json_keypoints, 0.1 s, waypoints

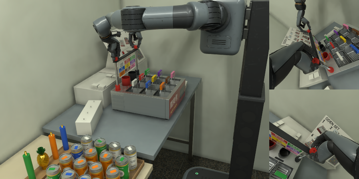R 590 -206 328, -1 0 -100, 100 -5 -1, 18, tips 16 30 123, 25 64 124, 6 65 124, -13 42 57. L 598 64 329, 1 0 -100, -11 99 0, 18, tips 16 -30 123, 25 -66 124, 6 -64 123, -14 -43 56. Base. Camera -80 1285 741, 39 -83 -40, -91 -40 -5
{"right": {"points": [591.4, -205.2, 447.7, 571.5, -204.6, 327.9, 609.0, -206.6, 327.5], "thumb": [16.3, 30.0, 122.9], "index": [25.1, 63.7, 123.5], "middle": [5.6, 64.5, 123.5], "ring": [-13.5, 42.1, 56.9]}, "left": {"points": [597.1, 64.3, 448.7, 596.2, 83.1, 328.7, 600.3, 45.7, 328.7], "thumb": [16.1, -30.4, 122.9], "index": [25.2, -65.5, 124.0], "middle": [5.6, -63.5, 123.4], "ring": [-13.6, -42.8, 56.0]}, "base": [0.0, 0.0, 0.000]}

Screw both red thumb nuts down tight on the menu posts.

{"right": {"points": [593.4, -208.4, 446.5, 582.3, -204.3, 326.6, 602.6, -214.4, 326.5], "thumb": [20.6, 59.3, 111.0], "index": [24.1, 51.0, 119.0], "middle": [5.6, 51.2, 117.8], "ring": [-13.4, 42.6, 56.4]}, "left": {"points": [596.8, 62.3, 448.8, 602.0, 73.8, 328.9, 593.7, 52.3, 328.7], "thumb": [20.1, -58.1, 111.8], "index": [24.2, -49.6, 118.6], "middle": [5.6, -51.3, 117.7], "ring": [-13.4, -42.4, 56.2]}, "base": [-0.1, 0.0, 0.000]}
